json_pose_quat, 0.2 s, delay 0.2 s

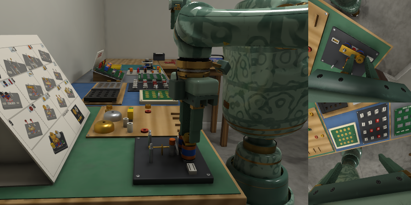R 331 -245 302, 0 0 -100, 0 -100 0, 110. L 385 425 69, 0 0 -100, -29 96 0, 31. Base. Camera 488 893 266, -6 -96 -27, -100 6 1
{"right": {"position": [0.331, -0.245, 0.302], "rotation": [0.000, -1.000, 0.000, 0.000], "gripper": 0.110}, "left": {"position": [0.385, 0.425, 0.069], "rotation": [0.001, -0.148, 0.989, 0.000], "gripper": 0.031}, "base": [0.000, 0.000, 0.000]}

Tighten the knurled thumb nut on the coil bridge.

{"right": {"position": [0.332, -0.245, 0.302]}, "left": {"position": [0.385, 0.426, 0.069], "rotation": [0.000, -0.194, 0.981, 0.000], "gripper": 0.036}}
